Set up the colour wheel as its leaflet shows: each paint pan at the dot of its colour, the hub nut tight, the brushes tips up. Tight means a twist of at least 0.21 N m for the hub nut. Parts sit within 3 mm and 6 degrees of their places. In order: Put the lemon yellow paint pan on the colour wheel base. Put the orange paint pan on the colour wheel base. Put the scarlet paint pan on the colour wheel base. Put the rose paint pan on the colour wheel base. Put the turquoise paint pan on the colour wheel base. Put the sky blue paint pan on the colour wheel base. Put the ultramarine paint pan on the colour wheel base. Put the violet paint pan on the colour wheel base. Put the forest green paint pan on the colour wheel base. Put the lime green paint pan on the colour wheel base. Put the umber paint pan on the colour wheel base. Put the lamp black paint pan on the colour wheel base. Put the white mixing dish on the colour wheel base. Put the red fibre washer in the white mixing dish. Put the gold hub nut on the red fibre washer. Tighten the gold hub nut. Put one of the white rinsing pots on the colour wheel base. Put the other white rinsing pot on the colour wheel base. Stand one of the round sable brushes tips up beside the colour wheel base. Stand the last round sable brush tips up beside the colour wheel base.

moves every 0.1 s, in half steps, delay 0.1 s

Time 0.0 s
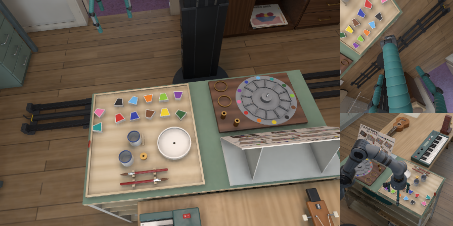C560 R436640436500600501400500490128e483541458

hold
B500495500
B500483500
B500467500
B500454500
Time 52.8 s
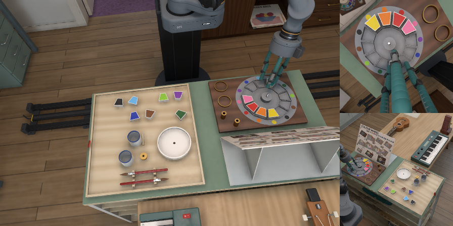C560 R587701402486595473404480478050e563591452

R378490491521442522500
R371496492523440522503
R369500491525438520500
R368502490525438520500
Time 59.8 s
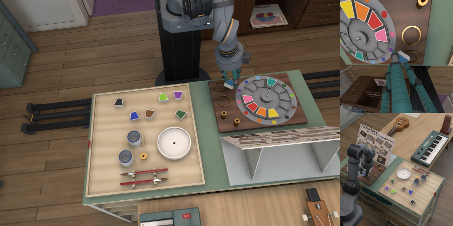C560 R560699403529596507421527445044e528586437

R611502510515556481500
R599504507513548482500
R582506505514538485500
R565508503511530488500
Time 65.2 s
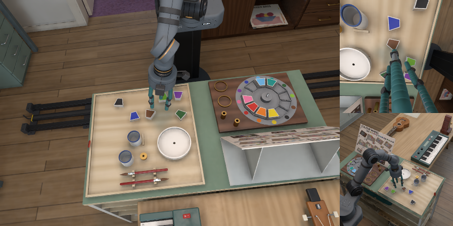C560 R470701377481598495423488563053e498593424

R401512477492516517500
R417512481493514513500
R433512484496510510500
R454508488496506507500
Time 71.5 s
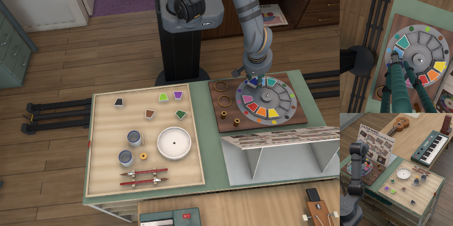C560 R579703405526594520589484456044e535594427

R497520500
R497518500
R497512500501500501510
R500504500500500500509
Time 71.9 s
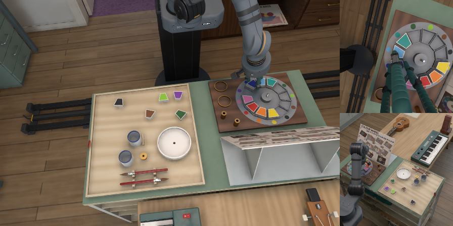C560 R578706405525595519589485457044e536596425

hold
hold
hold
hold
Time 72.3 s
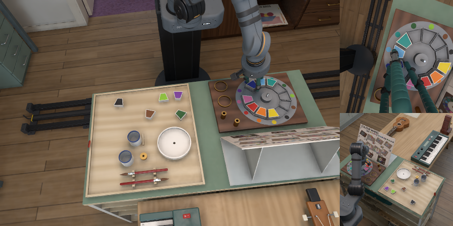C560 R578707405525595519589485457053e536596425

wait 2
R497494500501502501500
R493486499500504503500
R479478497502512507500
R459474497505522513500e488480519
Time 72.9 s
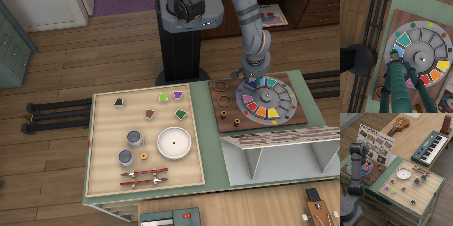C560 R576704404524595519588487453053e534594427

R432476494505538521500
R411482494505550527500
R391490492504560531500
R382498489503564535500
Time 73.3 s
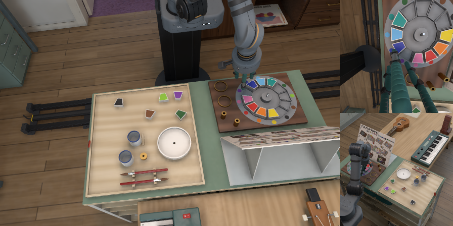C560 R555700402511598514562504422053e528589431

R381504488500566535500
R382506489497568535500
R381504490493568534500
R382504489491568533500
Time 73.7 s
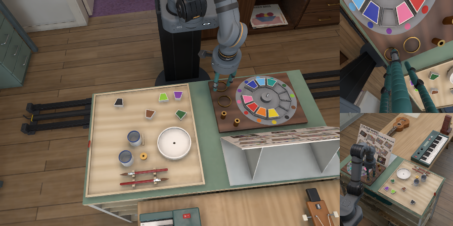C560 R530700400494599510515511402053e522587433

R383506488487568532500
R385508489484566532500
R389508490483562530500
R396510491483556528500
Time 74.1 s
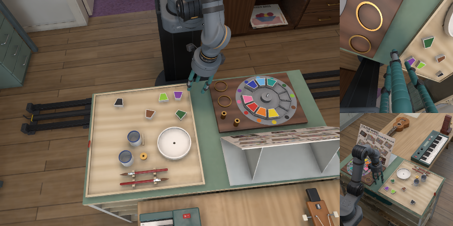C560 R509702398479598506472500404053e517587433

R412514492482546522500
R429514494485536516500
R452510496489524512500
R470508497495512509500
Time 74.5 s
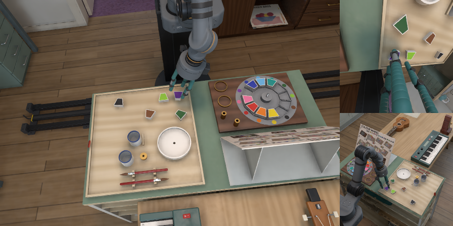C560 R494704397469595503447486416053e514588430

R487504499497506506500
hold
R500500500
hold
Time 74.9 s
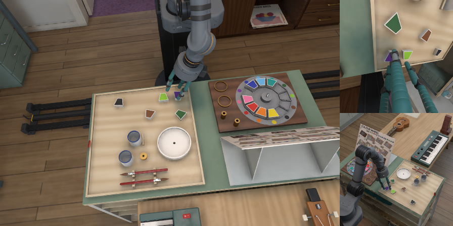C560 R492705397467594503445483418053e514588430

hold
hold
R499506499
R496512499
R496520499501498499500
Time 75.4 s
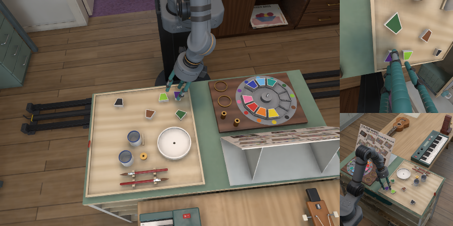C560 R492706396467594503446483418053e514589428

R499524499
R499518499
R500510500500500500460
R500502500500500500460
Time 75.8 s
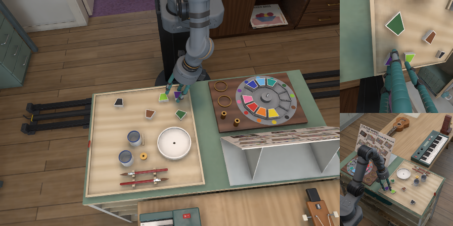C560 R491710396467594503446484417053e514591425

R500498500499500499460
R500498500497500500460
R500500500500500500490
R500500500500500500490
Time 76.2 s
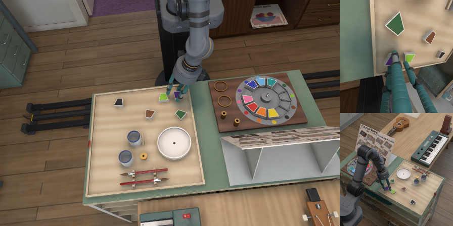C560 R491710396468595503446484417044e514590426

R500500500500500500490
hold
hold
hold
R500492500
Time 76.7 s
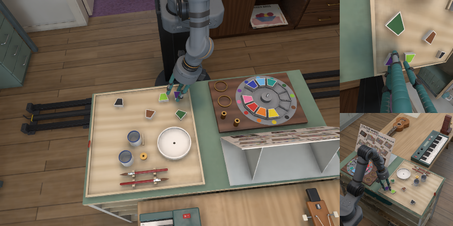C560 R491710396468595503446484417044e514590426

R506482500500498500500
R520468499501492499500
R538458497503484497500
R566452496501472496500
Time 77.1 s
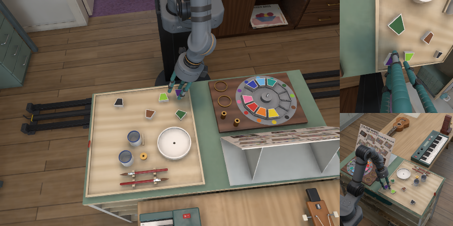C560 R497702396469595500454485413044e515587431

R590456496503460494500
R610468496503450494500
R621480492503446494500
R627488492500442494500
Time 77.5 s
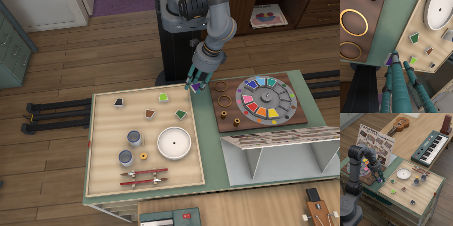C560 R518696395473596492483487402044e524584440

R631494493498440496500
R630496495499438499500
R629500494497440500500
R619508493496444502500
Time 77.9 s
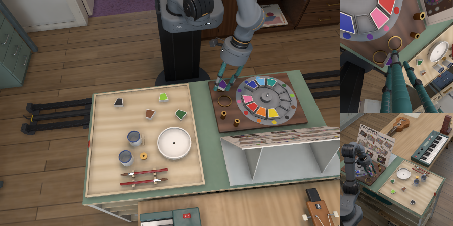C560 R546695393480596480528486405044e536585444

R607516493496450502500
R589524495496462502500
R566528496496472502500
R544524497497482500500
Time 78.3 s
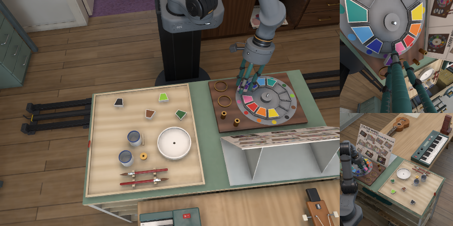C560 R567700392485595472557485419044e548589443

R524516498497490500500
R511506500
hold
R500500500
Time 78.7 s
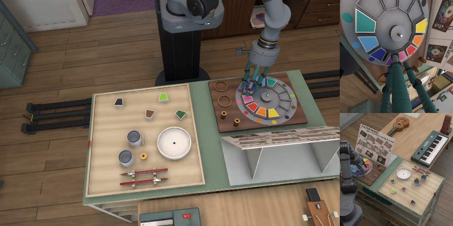C560 R569702392486594471559484421044e550590443

hold
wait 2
R497500500
hold
hold
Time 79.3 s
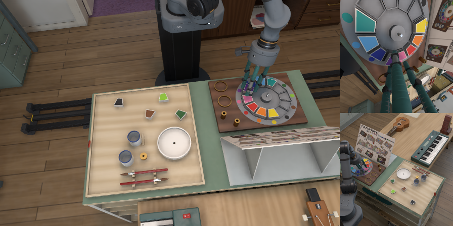C560 R568702392486595471559484421044e550590442

hold
R500506500
R500512500
R500518500
R500518500
